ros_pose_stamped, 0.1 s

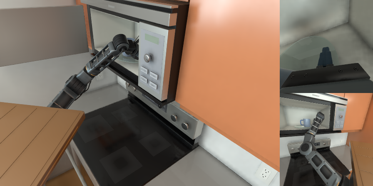R 844 -503 563, 65 -60 -48, -73 -67 -15, 0. Camera -170 -581 944, 84 11 -53, 14 -99 2
pose: {position: {x: 0.8442, y: -0.5026, z: 0.5633}, orientation: {x: 0.771, y: -0.380, z: 0.490, w: 0.144}}
gripper: {position: 0.0000}

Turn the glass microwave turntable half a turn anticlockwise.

pose: {position: {x: 0.8424, y: -0.4998, z: 0.5782}, orientation: {x: 0.776, y: -0.372, z: 0.489, w: 0.143}}
gripper: {position: 0.0400}
